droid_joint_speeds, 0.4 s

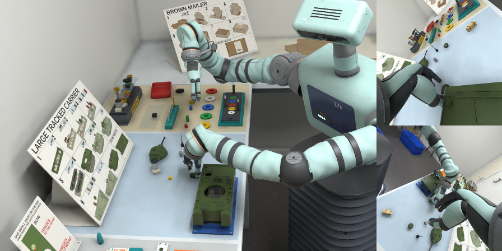R joints 27 70 33 119 154 -130 31, 392 -350 202, 0 0 -100, 53 85 0, 26, tips 12 20 104, 18 59 105, 4 59 106. L joints 95 7 -66 60 108 -67 -7, 502 -211 24, 0 0 -100, 2 100 0, 24, tips 12 -14 104, 12 -64 105, 5 -37 62. Torso joints 148. Base. Camera 1035 864 919, -38 -77 -52, -87 49 -9

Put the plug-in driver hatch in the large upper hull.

[0.00, 0.00, 0.00, 0.00, 0.00, 0.00, 0.00, 0.67, 0.000, 0.000, 0.000, 0.000, 0.000, 0.000, 0.000, 0.000, 0.000, -0.04, -0.02, -0.01, -0.04, -0.03, 0.03, -0.04, 0.71, 0.000, -0.003, 0.000, 0.000, 0.003, 0.000, 0.000, 0.000, 0.000, 0.000, 0.000, 0.000, 0.000]
